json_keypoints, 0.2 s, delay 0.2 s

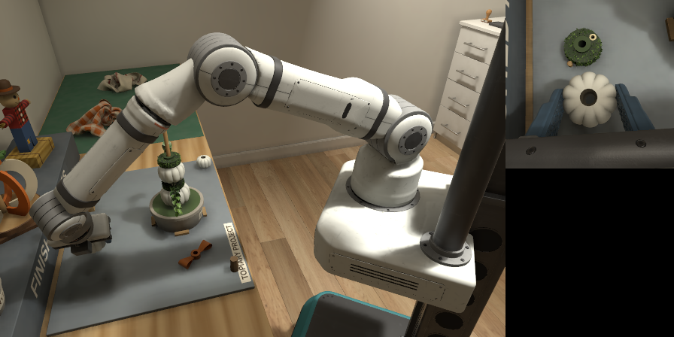R 634 348 72, 36 -45 -82, -78 -62 0, 55. Base. Camera 41 760 668, 35 -76 -55, -91 -41 -2
{"arm": {"points": [590.6, 402.3, 170.4, 663.2, 371.6, 72.6, 604.9, 325.1, 72.3]}, "base": [0.0, 0.0, 0.000]}

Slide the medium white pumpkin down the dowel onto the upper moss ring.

{"arm": {"points": [574.2, 361.8, 267.8, 643.8, 326.1, 170.0, 585.2, 284.9, 169.6]}}
